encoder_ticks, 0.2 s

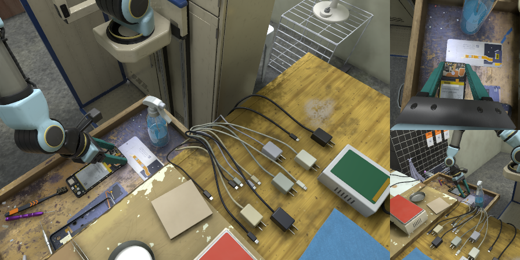R joints 79 44 26 122 -3 42 37, 392 -382 24, 0 48 -88, 100 0 0, 53. Torso joints 564. Camera 827 -474 693, -42 38 -82, 68 74 -1
2949,2545,2346,3436,2009,2527,2472,53,564

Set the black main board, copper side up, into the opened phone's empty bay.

2950,2547,2345,3435,2009,2527,2471,47,564
